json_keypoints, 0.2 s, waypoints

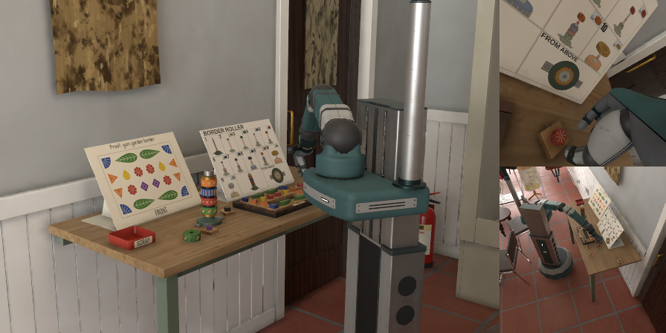R -148 -737 61, -16 1 -99, -7 -100 0, 17, tips 16 24 124, 16 69 125, 6 44 73. Base. Camera 858 1552 674, -31 -92 -23, -95 32 0
{"arm": {"points": [-128.6, -738.0, 179.6, -146.7, -718.1, 61.2, -149.4, -755.5, 61.3], "thumb": [15.6, 23.6, 123.8], "index": [15.6, 68.6, 124.8], "middle": [6.3, 43.5, 72.6]}, "base": [0.0, 0.0, 0.000]}

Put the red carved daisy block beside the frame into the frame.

{"arm": {"points": [-120.4, -738.8, 166.4, -138.5, -717.5, 48.0, -141.4, -757.7, 48.1], "thumb": [14.6, 22.2, 124.2], "index": [15.3, 71.4, 125.1], "middle": [6.6, 43.6, 74.5]}}
